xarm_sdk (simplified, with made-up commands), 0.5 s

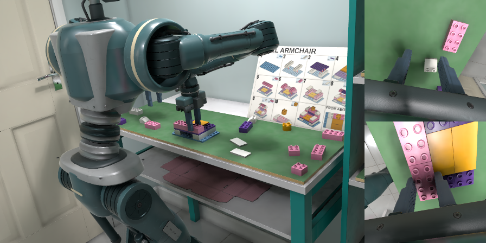R 320 -32 63, 1 0 -100, 100 -1 1, 30. L 376 238 105, 0 0 -100, -100 -3 0, 44. Base. Camera -535 -880 531, 64 68 -35, 69 -71 -12
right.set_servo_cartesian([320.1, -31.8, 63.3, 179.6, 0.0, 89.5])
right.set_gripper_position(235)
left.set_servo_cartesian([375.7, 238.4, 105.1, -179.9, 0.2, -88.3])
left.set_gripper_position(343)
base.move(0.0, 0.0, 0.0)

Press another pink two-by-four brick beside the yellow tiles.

right.set_servo_cartesian([319.7, -33.1, 64.2, 180.0, 0.2, 89.4])
right.set_gripper_position(4)
left.set_servo_cartesian([376.2, 238.6, 105.9, -179.9, 0.2, -88.3])
base.move(0.1, -0.2, 0.0)
